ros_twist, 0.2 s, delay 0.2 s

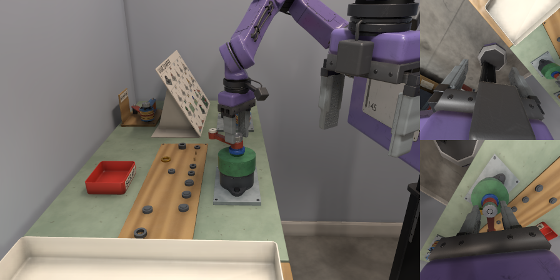R 443 -153 150, 0 0 -100, 78 63 0, 45. L 374 282 332, 0 0 -100, 38 -92 0, 94. Base. Camera 616 648 500, -11 -91 -41, -99 14 -3

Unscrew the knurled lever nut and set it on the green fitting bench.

right_twist: {linear: {x: 0.000, y: 0.001, z: 0.002}, angular: {x: 0.00, y: 0.00, z: 0.64}}
right_gripper: {position: 0.021}
left_twist: {linear: {x: 0.000, y: 0.000, z: 0.000}, angular: {x: 0.00, y: 0.00, z: 0.00}}
left_gripper: {position: 0.094}
cmd_vel: {linear: {x: 0.000, y: 0.000}, angular: {z: 0.00}}
